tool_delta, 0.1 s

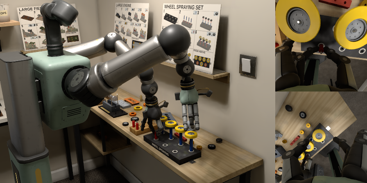R 206 543 1248, 12 99 -4, -19 -2 -98, 67, tips 0 -43 145, 23 99 133, 0 42 147, -23 102 129. L 55 656 1387, 10 99 8, 56 1 -83, 9, tips 0 15 145, 23 -78 145, 0 -12 146, -23 -83 144. Base. Camera 718, -2 31 95, 100 5 0

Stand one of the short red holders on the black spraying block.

R500500500500500500501t500500500i500503497m500500500r500500500 L500500503500500500491t500492497i500500500m500513495r500500500 B500500500
